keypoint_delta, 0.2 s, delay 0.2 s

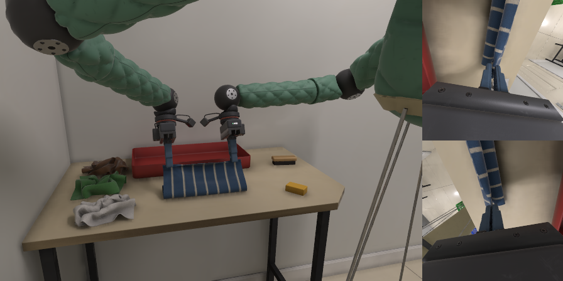R 73 327 915, 9 91 -42, -19 43 88, 3. L -132 328 870, 9 91 -41, 20 -42 -88, 7. Base. Camera 417, 0 28 96, 100 0 0

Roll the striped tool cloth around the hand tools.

R494533527503492488505491479 L493533527503491488505490478 B500500500
